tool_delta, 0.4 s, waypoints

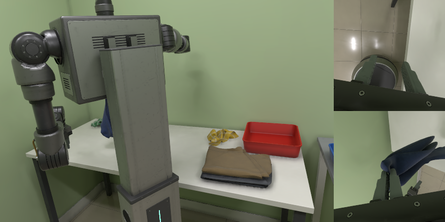R -348 209 1341, -80 57 17, 56 82 -12, 4. L -583 504 1087, -12 98 17, 55 -8 83, 50. Base. Camera 636, -2 30 95, 100 8 0

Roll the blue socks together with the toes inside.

R500501499500500500498 L500500500500500500500 B500500351
